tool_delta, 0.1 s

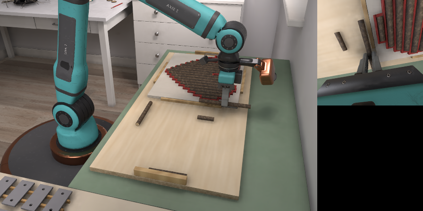R 212 550 914, 0 100 0, 29 0 96, 12. Camera 603, -1 52 85, 100 2 0

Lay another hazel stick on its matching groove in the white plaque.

R509545476503500500488
